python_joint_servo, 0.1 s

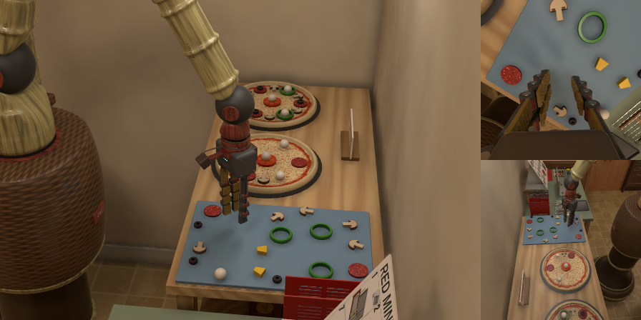R joints -1 17 38 96 1 27 -46, 543 16 87, 1 1 -100, 72 -69 0, 35. Torso joints 335. Base. Camera 827 -1168 1042, -19 81 -56, 97 22 0
arm.servo_j([-0.023, 0.305, 0.666, 1.682, 0.021, 0.478, -0.800])
arm.gripper.move(0.035)
torso.move(0.335)
base.move(0.000, 0.000, 0.000)

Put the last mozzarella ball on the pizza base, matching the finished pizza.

arm.servo_j([0.080, 0.308, 0.666, 1.679, 0.003, 0.478, -0.905])
